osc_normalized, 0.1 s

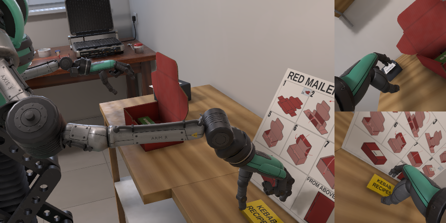R 545 -522 58, 1 1 -100, 100 0 1, 76, tips 15 1 125, 24 92 126, 6 92 126, -10 40 66, -22 39 59. L 407 259 123, 57 -7 -82, -81 10 -57, 73, tips 15 -3 125, 24 -91 126, 6 -91 125, -10 -40 67, -21 -39 59. Base. Camera 178 -1133 543, 25 90 -36, 95 -30 -8

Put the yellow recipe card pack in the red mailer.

[0.004, -0.007, -0.087, 0.000, 0.000, 0.000, -0.53, 0.000, 0.012, 0.000, 0.000, -0.014, 0.000, 0.000, -0.013, 0.000, 0.000, 0.000, 0.000, 0.000, 0.000, 0.000, 0.000, 0.000, 0.000, 0.000, 0.000, 0.000, -0.51, 0.000, 0.000, 0.000, 0.000, 0.000, 0.000, 0.000, 0.000, 0.000, 0.000, 0.000, 0.000, 0.000, 0.000, 0.000, 0.000, 0.000, 0.000]
